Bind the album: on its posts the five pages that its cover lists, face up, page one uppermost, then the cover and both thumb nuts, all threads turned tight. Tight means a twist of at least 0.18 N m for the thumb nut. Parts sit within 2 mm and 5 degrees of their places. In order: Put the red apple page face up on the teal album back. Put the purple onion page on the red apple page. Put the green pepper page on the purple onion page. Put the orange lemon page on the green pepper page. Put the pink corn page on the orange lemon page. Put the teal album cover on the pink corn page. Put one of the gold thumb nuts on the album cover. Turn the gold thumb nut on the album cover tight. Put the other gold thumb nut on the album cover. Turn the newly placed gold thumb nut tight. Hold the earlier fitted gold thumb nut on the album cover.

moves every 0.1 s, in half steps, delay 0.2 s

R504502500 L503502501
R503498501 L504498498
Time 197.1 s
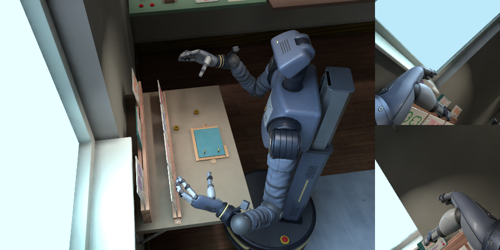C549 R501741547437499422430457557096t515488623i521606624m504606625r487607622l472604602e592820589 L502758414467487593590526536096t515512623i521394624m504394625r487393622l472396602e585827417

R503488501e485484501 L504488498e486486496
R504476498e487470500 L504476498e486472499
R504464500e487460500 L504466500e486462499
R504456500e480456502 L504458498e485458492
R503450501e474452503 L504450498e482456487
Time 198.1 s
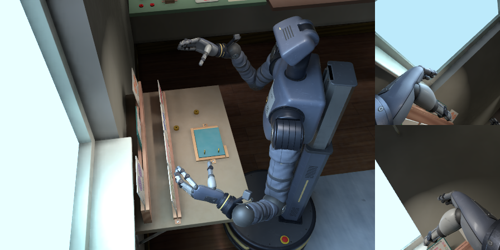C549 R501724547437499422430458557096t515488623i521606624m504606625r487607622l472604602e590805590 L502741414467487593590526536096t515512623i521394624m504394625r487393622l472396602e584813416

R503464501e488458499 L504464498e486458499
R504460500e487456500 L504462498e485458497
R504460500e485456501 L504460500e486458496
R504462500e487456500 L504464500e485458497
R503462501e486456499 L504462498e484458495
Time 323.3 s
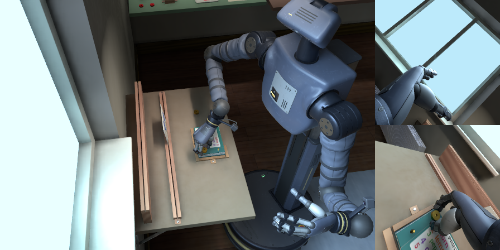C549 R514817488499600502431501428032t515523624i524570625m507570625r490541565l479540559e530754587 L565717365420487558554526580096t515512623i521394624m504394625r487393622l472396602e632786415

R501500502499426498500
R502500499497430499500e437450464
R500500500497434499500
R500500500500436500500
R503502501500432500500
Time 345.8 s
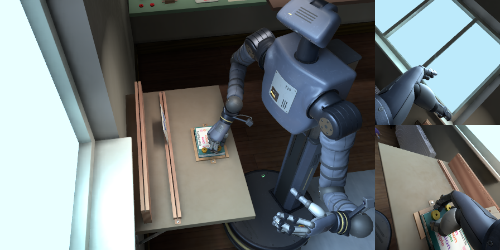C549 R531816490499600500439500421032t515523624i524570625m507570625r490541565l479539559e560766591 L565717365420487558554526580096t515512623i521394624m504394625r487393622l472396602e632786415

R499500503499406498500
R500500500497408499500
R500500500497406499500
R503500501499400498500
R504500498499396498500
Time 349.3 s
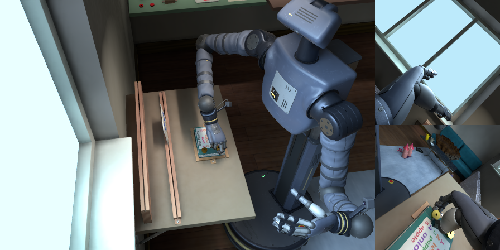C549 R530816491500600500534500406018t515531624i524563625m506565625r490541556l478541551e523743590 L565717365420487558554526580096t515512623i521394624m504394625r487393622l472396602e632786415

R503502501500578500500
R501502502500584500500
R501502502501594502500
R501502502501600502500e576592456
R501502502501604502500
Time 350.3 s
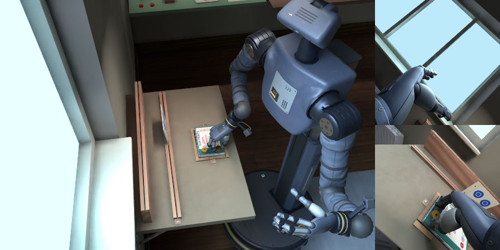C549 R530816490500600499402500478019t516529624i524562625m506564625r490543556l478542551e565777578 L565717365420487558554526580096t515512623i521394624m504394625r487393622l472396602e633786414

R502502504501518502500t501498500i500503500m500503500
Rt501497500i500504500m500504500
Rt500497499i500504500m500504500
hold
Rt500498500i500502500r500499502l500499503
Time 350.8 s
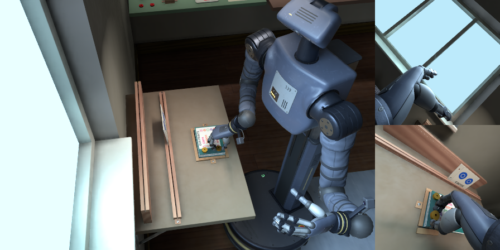C549 R530816491500600500401500515025t516526625i524566625m506567625r490543556l478542551e574783567 L565717365420487558554526580096t515512623i521394624m504394625r487393622l472396602e632786415

R503502501500492500500i500502500m500501500r500498506
R503502501500476500500r500499504l501497504
R503502501500450500500r500497504l501499504
R501502502500420500500r500498504l500499504e414454572
R501502502500400500500t499500500
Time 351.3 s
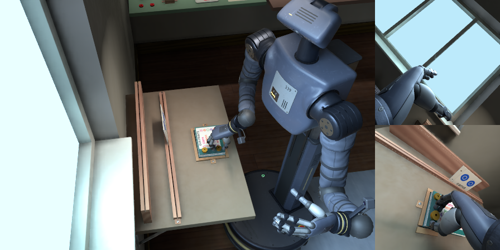C549 R531816490500600500400500507032t516523624i524570625m506570625r490541560l478540554e572782569 L565717365420487558554526580096t515512623i521394624m504394625r487393622l472396602e632786415

R502502504499394498500l500500502
R504502503499394498500r500500502l501500502e382406559
R505502502497394499500
R503502501497398499500r500501501
R501500502499406498500r500501501
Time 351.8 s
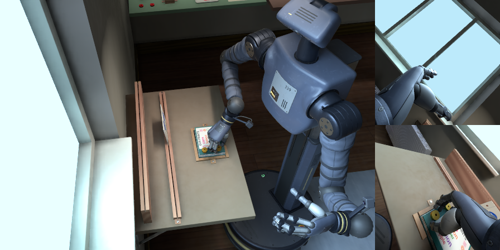C549 R531816490500600501433501426032t515523624i524570625m506570625r490539564l479539559e548762591 L565717365420487558554526580096t515512623i521394624m504394625r487393622l472396602e632786415

R499500503499412498500
R499500503497416499500
R501500502497420499500
R503500501500418500500
R504500498500412500500
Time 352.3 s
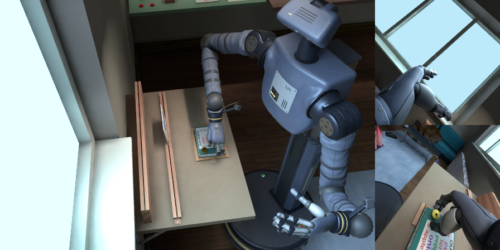C549 R531816491500600500515500401032t515523624i524570625m506570625r490540566l479539560e526744592 L565717365420487558554526580096t515512623i521394624m504394625r487393622l472396602e632786415

R504500498499406498500
R504502498501400497500
R504500498502396499500
R504500500500394500500
R504500500500392500500
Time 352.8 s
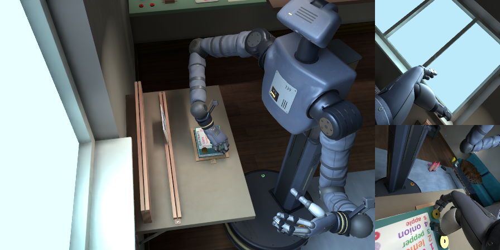C549 R530816491500600500584500446032t515523624i524570625m506570625r490540566l479539560e513743577 L565717365420487558554526580096t515512623i521394624m504394625r487393622l472396602e632786415

R504502500502392499500
R503502501503394501500
R503500501501394502500e474496393
R503500501501392502500t500505500i500494500m500496500
R503502501501394502500i500491500e485486406
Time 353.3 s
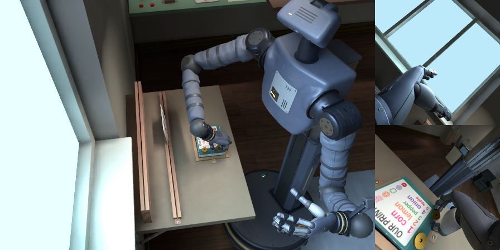C549 R531816491501600499591499542032t515523624i524570625m506570625r490540566l479539560e504746553 L565717365420487558554526580096t515512623i521394624m504394625r487393622l472396602e632786415

R503502501501402502500t500505500i500496500m500496500e486476416
R503500501501422502500t500505500i500496500m500496500
R503500501501458502500t500499500i500501500m500496500
R503502501501506502500m500495500
R501502502501548502500t500506498i499497499m500499499r500500499l500500499
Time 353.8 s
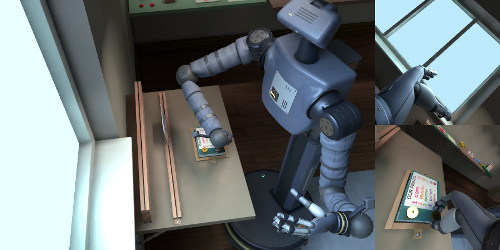C549 R531816490501600500521500598022t515528625i524564625m506566625r490540566l479539560e500742532 L565717365420487558554526580096t515512623i521394624m504394625r487393622l472396602e632786415

R501502502500580500500t501512497i499494499m500496498r500500497l500500497
R501502502500598500500t501509498i499496499m500498498
R502502504500606500500t503509498i499496499m500497499r500500497l501500497
R502502504498606501500t503510498i499495499m500496499r500500497l501501497e511502576
R502502504498606501500t503512497i499494498m500495498r500500497
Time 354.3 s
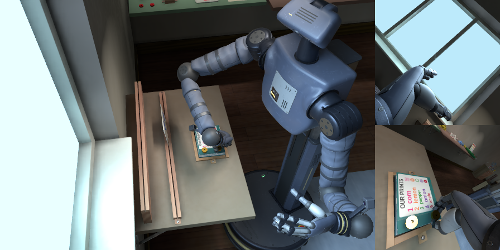C549 R531816490500600500564499577019t513529624i524563625m506564625r490540564l479539558e501744541 L565717365420487558554526580096t515512623i521394624m504394625r487393622l472396602e632786415

R502502504500606500500t503514497i499493498r500500497l500500498
R502502504500606500500t504515496i499492498m499494498r500500497l500500498e527494583
R502502504498606501500t504516496i499492498m499494498l500500498
R504502503498606501500i499491497r500501498l500501498
R504502503498602501500
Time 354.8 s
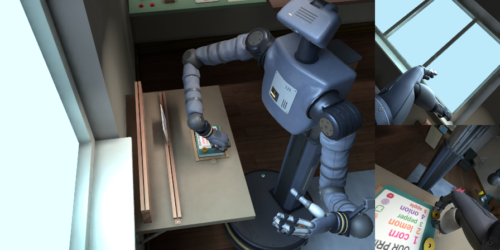C549 R530816490500600501599500487019t514530624i524564625m506563625r491540559l479540554e507744566 L565717365420487558554526580096t515512623i521394624m504394625r487393622l472396602e632786415

R504502503500594500500
R504502503500586500500r499501499l500501499
R504502503498578501500
R504502503498572501500
R505502502500570500500t503510497i498492498m500496499r500501499
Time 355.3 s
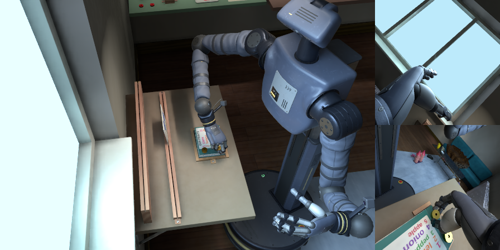C549 R530816490500600501550500414018t514530624i524564625m506563625r490541557l479541552e518741586 L565717365420487558554526580096t515512623i521394624m504394625r487393622l472396602e632786415

R505502502501572502500t502509497m500497499
R504502500501576502500t503511496m500496498r500502499
R504502500498582501500t502513496i498491497m500495498
R504502500499592503500t503516496i499490497m500495498e558572485
R504502500501600502500
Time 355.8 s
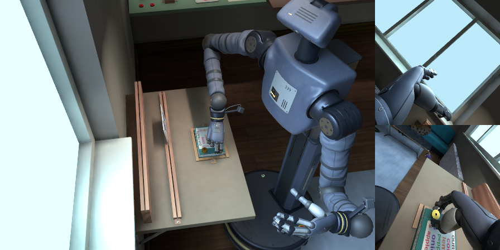C549 R530816491500600500483501401019t515530624i524564625m506563625r490542556l478541551e531747593 L565717365420487558554526580096t515512623i521394624m504394625r487393622l472396602e632786415

R503502501501604502500
R503502501501606502500i498491497
R502502499501606502500e578600401
R502502499501598502500t501510497i499494498m500498499
R502500499503576501500t500502500i500499500m500499500
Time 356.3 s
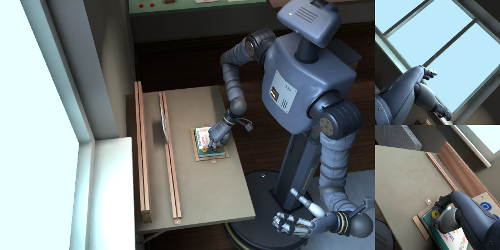C549 R530816491500600500411500455018t515530624i524563625m506562624r490543556l478541551e554769585 L565717365420487558554526580096t515512623i521394624m504394625r487393622l472396602e632786415

R503500501502550499500t500499500i500501500m500502500
R503502501500524500500t500498500i500503500m500503500
Rt501497500i500504500m500504500
Rt501495499i500505500m500505500r500499501l500499501
Ri500504500r500500503l500499504
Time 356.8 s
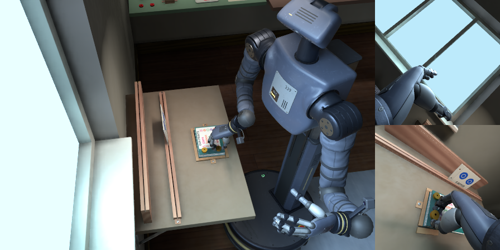C549 R531816491500600500401500515022t514527625i524565625m506564624r490543556l478541551e569782568 L565717365420487558554526580096t515512623i521394624m504394625r487393622l472396602e632786415

Rt500498500m500503501r500499504l500499503
R502502499500494500500i499501500r500497505l501499506
R502502499500480500500r500498506e464494506
R501502502501456502500l501499504
R501504502501426502500l500500502
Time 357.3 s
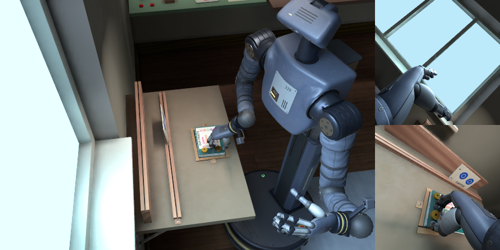C549 R531816490500600500401500513032t515523624i524570625m506570625r490542560l478540555e568782568 L565717365420487558554526580096t515512623i521394624m504394625r487393622l472396602e632786415

R501504502500402500500r500500502e401430578
R504502503499394498500
R504500503499392498500
R503500501499392498500
R504502503499396498500
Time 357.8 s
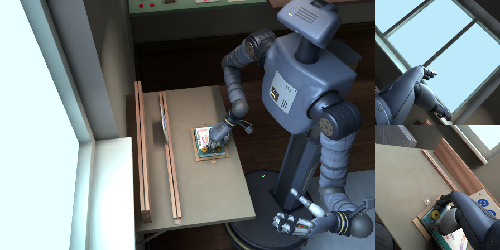C549 R530816490499600501417500444032t515523625i523570625m506570626r490540565l478539559e550767587 L565717365420487558554526580096t515512623i521394624m504394625r487393622l472396602e633786414

R502502504497406499500
R501500502497414499500
R501500502499418498500
R501500502499420498500
R502500499497418499500e427468444
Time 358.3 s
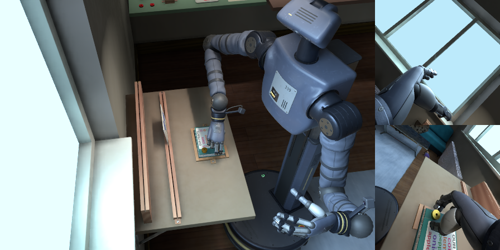C549 R531816490500600500496500400032t515523625i523570625m506570626r490540566l478539559e528746593 L565717365420487558554526580096t515512623i521394624m504394625r487393622l472396602e632786414

R502500499499414498500
R502500499500408500500
R505500497500400500500
R504500498500396500500
R504500500502392499500
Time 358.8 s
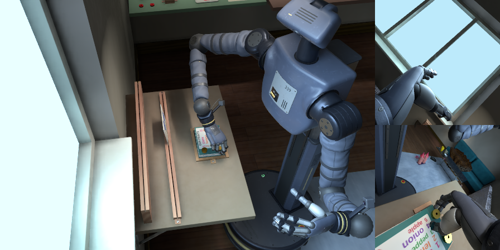C549 R530816491500600500569500428032t515523625i523570625m506570626r490540566l478539559e513739581 L565717365420487558554526580096t515512623i521394624m504394625r487393622l472396602e633786414

R504500500502392499500e456510385
R504500500502392499500
R503500501503392501500
R503502501503392501500e477494387
R503502501501392502500t500505500i500496500m501495500e479482391
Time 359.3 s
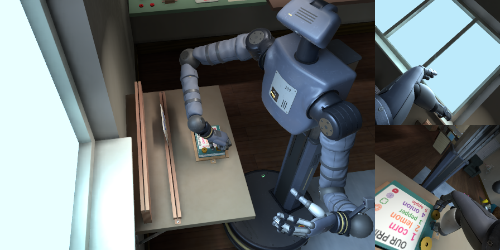C549 R530816490501600499598500520032t515523625i523570625m506570626r490540566l478539559e502741557 L565717365420487558554526580096t515512623i521394624m504394625r487393622l472396602e633786414

R502502499501392502500t500506500i500495500
R502500499501396502500m500494500
R503500501501416502500t500505500i500495500m500495500
R503502501501444502500t500500499i500495500m500499500
R504502503501490502500t500504499i500499500m500498499
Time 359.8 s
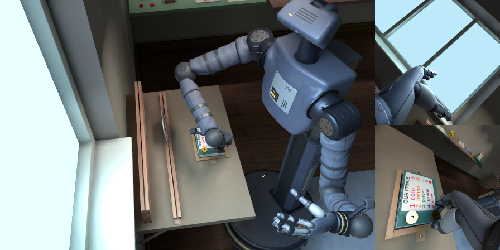C549 R530816490501600500535500594023t515528625i523566625m507565626r490540566l478539559e498739533 L565717365420487558554526580096t515512623i521394624m504394625r487393622l472396602e633786415

R504502503500536500500t500511497i500498499m500495498r500500498l500500498e498498513
R503502501500574500500t500516496i499496498m499492497r500500497l501500497
R501502502500596500500t501513497m500494498
R502502504500606500500i499495499m500492497r500500497l501501498
R502500504500608500500t501512497r500500497l501500498
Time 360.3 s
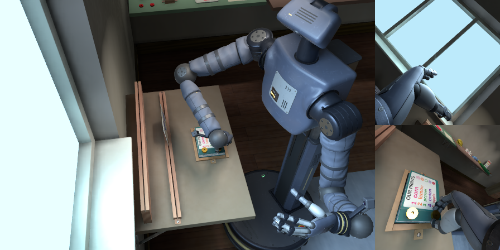C549 R530816490500600500540500592019t515530624i524564625m506564626r490540564l478539558e498739533 L565717365420487558554526580096t515512623i521394624m504394625r487393622l472396602e633786414

R504502503500606500500t502514496i499494499m499491497l500500498e512500580
R503502501498606501500t502516495i499494498m499490496r500500497l500500498
R503502501498606501500t502517495i499493498l500500498
R501502502498606501500t501512497i499496498m500493497r500501497l500501498
R501502502498606501500l500501498e531488579
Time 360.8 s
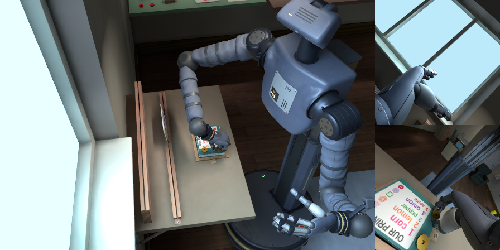C549 R530816490500600500599500514019t515530624i523563625m506564626r490540560l479540554e502740557 L565717365420487558554526580096t515512623i521394624m504394625r487393622l472396602e632786414

R503502501500604500500m500492497l500501498
R503502501500594500500t501514496i499494499m499491497r499501499
R503502501500584500500t501512497m499492497l500501499
R503502501500576500500t501511497i500495499r500501499
R503502501501572502500r500501499
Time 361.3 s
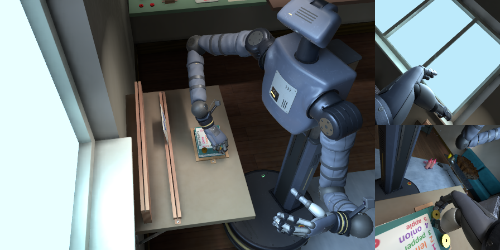C549 R530816490500600500567500426019t515530624i523564625m507564626r490541557l478541551e512737581 L565717365420487558554526580096t515512623i521394624m504394625r487393622l472396602e632786415

R504502500501570502500
R503502501498570501500
R503502501498574501500
R503502501501580502500
R503502501501590502500
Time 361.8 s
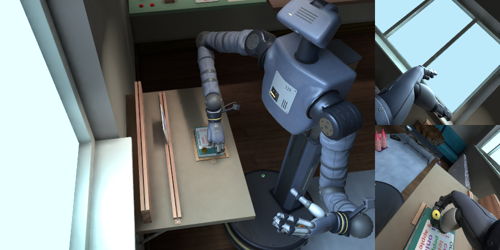C549 R530816490501600500504500400019t516530624i524563625m506564626r490542556l478542551e523741591 L565717365420487558554526580096t515512623i521394624m504394625r487393622l472396602e632786415

R502502499501600502500
R502502499499604503500t500513496r500501500
R500500500499606503500t500515496i499494498m500492497e563600432
R500502500501606502500t500517495m500491497
R501502502503604501500t500513496i499495498m500493497
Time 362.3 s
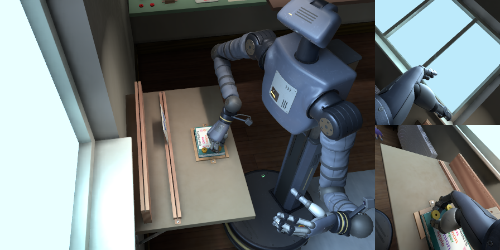C549 R531816490500600500426500433019t516529624i524563625m506563626r490543556l478542551e542761589 L565717365420487558554526580096t515512623i521394624m504394625r487393622l472396602e632786415

R503502501503584501500t500505499i500499500m500498499e549568405
R503502501501558502500t500499500i500501500m499501500
R501500502501530502500t501498500i500503500m499502500
Rt501497500i500504500m500503500
Rt501497500i500505501m500505500
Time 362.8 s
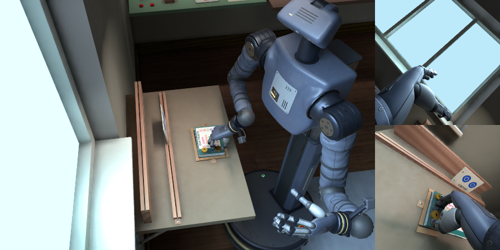C549 R530816490500600500401500511021t515528625i524563625m506564626r490543556l478542551e560780570 L565717365420487558554526580096t515512623i521394624m504394625r487393622l472396602e632786415

R503504501500500500500t500496500i500505501m500505500r500498503l501498502
Rt500498500r500499503l500499503
Rr500498506l501498506
R503502501500496500500l500499504
R503502501500484500500
